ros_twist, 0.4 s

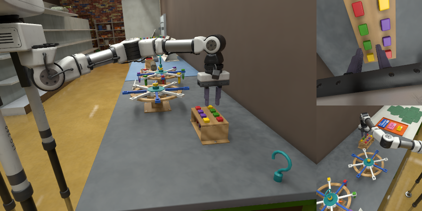R 848 -105 113, 0 0 -100, -99 14 0, 31. Base. Camera 497 -791 402, 18 92 -36, 98 -21 -6

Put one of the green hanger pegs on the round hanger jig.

twist: {linear: {x: 0.003, y: 0.000, z: -0.002}, angular: {x: 0.00, y: 0.00, z: 0.00}}
gripper: {position: 0.031}
cmd_vel: {linear: {x: 0.000, y: 0.000}, angular: {z: 0.000}}
